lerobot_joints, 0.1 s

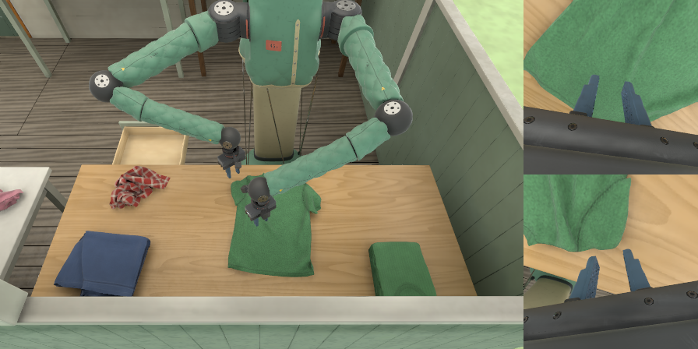R joints 78 58 -108 132 59 -72 45, 535 -227 918, 10 1 -99, 57 -82 5, 35. L joints 89 13 -112 88 85 -67 -71, 779 -109 933, 6 1 -100, -52 86 -2, 33. Torso joints 813. Base. Camera 1387 -121 2116, -57 1 -82, 2 100 1
{"right_j1.pos": 77.8, "right_j2.pos": 58.4, "right_j3.pos": -108.2, "right_j4.pos": 132.2, "right_j5.pos": 58.6, "right_j6.pos": -72.2, "right_j7.pos": 45.2, "right_grip.pos": 32, "left_j1.pos": 89.3, "left_j2.pos": 12.9, "left_j3.pos": -112.5, "left_j4.pos": 88.4, "left_j5.pos": 85.3, "left_j6.pos": -66.9, "left_j7.pos": -71.4, "left_grip.pos": 30, "t1.pos": 812.6, "forward.pos": 0.0, "left.pos": 0.0, "turn_left.pos": 0.0}

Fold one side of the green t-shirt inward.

{"right_j1.pos": 76.9, "right_j2.pos": 58.5, "right_j3.pos": -107.6, "right_j4.pos": 130.2, "right_j5.pos": 60.9, "right_j6.pos": -70.4, "right_j7.pos": 51.2, "right_grip.pos": 32, "left_j1.pos": 87.6, "left_j2.pos": 8.9, "left_j3.pos": -111.7, "left_j4.pos": 81.1, "left_j5.pos": 87.1, "left_j6.pos": -67.4, "left_j7.pos": -82.4, "left_grip.pos": 30, "t1.pos": 813.6, "forward.pos": 0.0, "left.pos": 0.0, "turn_left.pos": 0.0}
